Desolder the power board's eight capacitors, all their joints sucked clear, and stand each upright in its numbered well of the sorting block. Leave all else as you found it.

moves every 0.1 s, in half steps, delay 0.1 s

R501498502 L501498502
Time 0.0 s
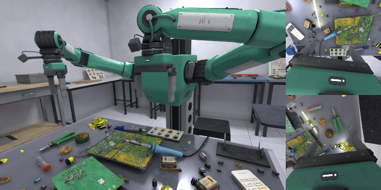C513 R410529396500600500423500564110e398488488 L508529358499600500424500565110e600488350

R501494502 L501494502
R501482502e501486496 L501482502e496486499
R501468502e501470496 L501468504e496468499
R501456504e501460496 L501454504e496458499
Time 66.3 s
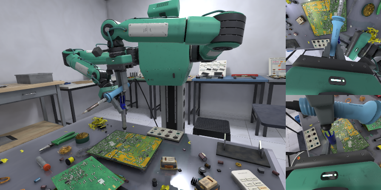C513 R478550393554564445429500430020e386487486 L479528392507600507430500571020e567482372

L503530503
hold
hold
hold
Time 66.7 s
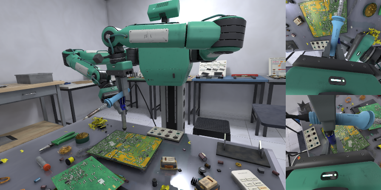C513 R478551393553565445429500430020e386487486 L479531392506600507430499571020e567484372

hold
hold
hold
hold
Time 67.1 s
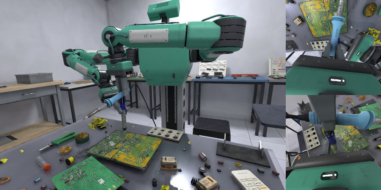C513 R478551393553565446429500430020e386487486 L479531392506600507430499571020e567484372

hold
hold
hold
hold
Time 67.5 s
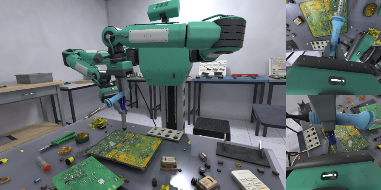C513 R478551393553565446429500430020e386487486 L479531392506600507430499571020e567484372

hold
L504496501
L506482500
L515478499
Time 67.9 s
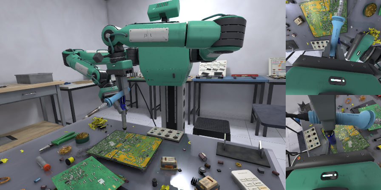C513 R478549393554564445429499430020e386487486 L479529392507600507430500571020e567483372

L524478496
L536482494
L547490496
R504500501 L555500513
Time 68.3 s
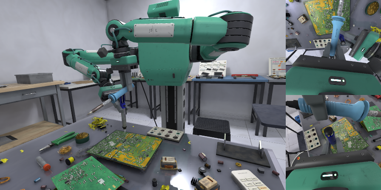C513 R478549393554564445429499430020e386487487 L486526391507600507430500571020e574482370

L559508530
R504498501 L559516543e546504493
L557524550e542508494
R504500501 L552536552
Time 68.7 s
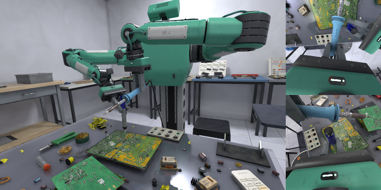C513 R478549393554564445429499430020e386487486 L498530399507600506430500571020e584483369

R504500501 L549550555
R504500501 L543558557
R504500501 L538564561
L532566561
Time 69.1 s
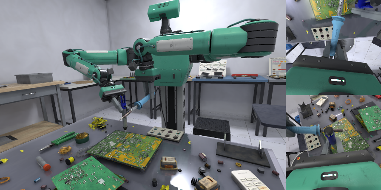C513 R479549393554564445429499430020e386487486 L507543411507600507430500571020e588491368

L527566560
R503498501 L517558555
R504500501 L508548548
L502540537
